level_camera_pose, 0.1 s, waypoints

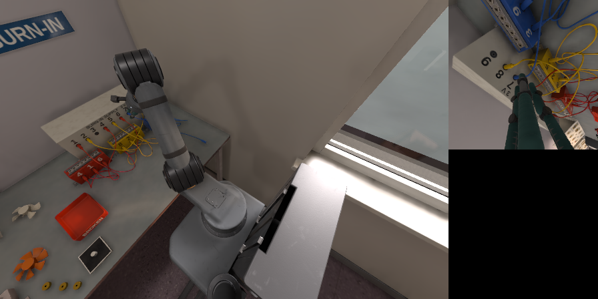R -476 559 623, -62 72 30, 65 69 -31, 24. Base. Camera 727, 0 82 58, 100 0 0
R381640406438572530565569469024 B500500500

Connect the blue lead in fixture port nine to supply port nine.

R401636398445584494583555509024
